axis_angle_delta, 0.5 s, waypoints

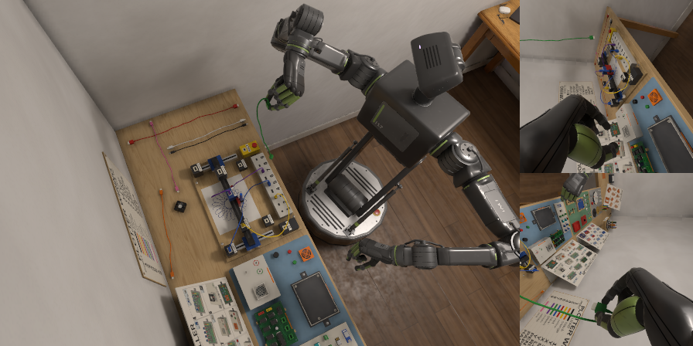R 491 -217 605, 75 -20 -63, 26 96 0, 4, tips 17 34 124, 16 61 125, 6 44 65, -10 43 58, -22 41 52. L 504 249 246, 67 0 -75, 0 100 0, 12, tips 15 -28 124, 15 -66 126, 7 -44 74, -10 -40 66, -22 -39 60. Base. Camera 881 168 1424, -27 -28 -92, -77 64 3

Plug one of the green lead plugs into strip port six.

right position: 0.9 -0.3 -0.4; rotation: 0.32 0.95 0.00 0.5; gripper: 0.0; thumb: 0.0 0.7 -0.2; index: 0.1 -0.7 -0.2; middle: 0.0 0.0 0.0; ring: 0.0 0.0 -0.1; little: 0.0 0.0 0.0
left position: 0.7 -0.2 -0.3; rotation: 0.26 0.96 0.02 0.5; gripper: 1.2; thumb: 0.0 0.1 0.0; index: -0.1 0.0 0.0; middle: 0.0 0.0 0.0; ring: 0.0 0.0 0.0; little: 0.0 0.0 0.0
base: 0.1 0.0 0.0
